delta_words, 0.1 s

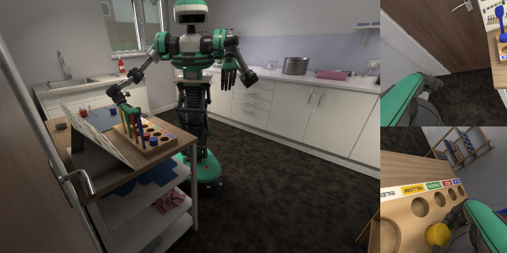R -339 438 870, -6 98 -19, 96 0 -29, 23, tips 14 20 124, 15 72 125, 7 45 63, -10 43 56, -22 42 51. L 171 219 880, 0 100 0, 23 0 97, 96, tips 15 12 123, 21 -106 124, 4 -106 125, -13 -107 122, -28 -104 102. Base. Camera 1347, -1 46 89, 100 3 0

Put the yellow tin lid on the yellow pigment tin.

R down 2 away 1 close 15t502511498i501489498m500500500r500500500l500500500 L right 0
